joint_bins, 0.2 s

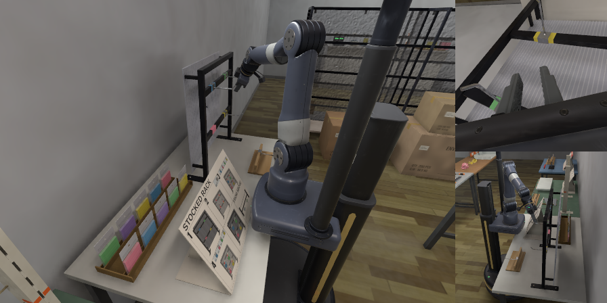R joints 55 13 88 10 39 -72, 382 -410 423, 46 -46 -76, -7 84 -54, 28. Torso joints 510. Base. Camera 87 706 749, 25 -81 -53, -95 -30 1

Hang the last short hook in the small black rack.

129 128 161 116 93 132 64 128 128 128 128
